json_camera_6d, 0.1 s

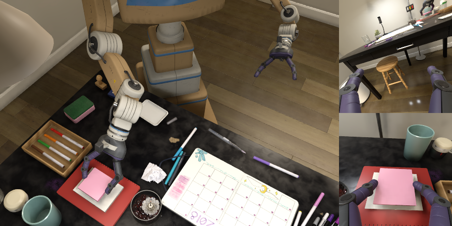R -213 203 867, -40 91 12, -85 -42 32, 71, tips 0 -44 146, 0 43 147. L 427 -151 1185, -36 85 -38, -85 -13 51, 126, tips 0 75 146, 0 -74 147. Camera 874, 0 -60 -80
{"right": {"position": [-0.213, 0.203, 0.867], "rotation": [-0.342, -0.023, -0.939, -0.849, -0.421, 0.319], "gripper": 0.071, "thumb": [0.000, -0.044, 0.146], "index": [0.000, 0.043, 0.147]}, "left": {"position": [0.427, -0.151, 1.185], "rotation": [-0.381, -0.506, -0.774, -0.851, -0.135, 0.507], "gripper": 0.126, "thumb": [0.000, 0.075, 0.146], "index": [0.000, -0.074, 0.147]}}

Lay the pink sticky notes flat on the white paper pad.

{"right": {"position": [-0.214, 0.207, 0.871], "rotation": [-0.342, -0.024, -0.939, -0.849, -0.419, 0.321], "gripper": 0.056, "thumb": [0.000, -0.033, 0.145], "index": [0.000, 0.027, 0.145]}, "left": {"position": [0.427, -0.151, 1.185], "rotation": [-0.382, -0.506, -0.773, -0.851, -0.134, 0.508], "gripper": 0.126, "thumb": [0.000, 0.075, 0.146], "index": [0.000, -0.074, 0.147]}}
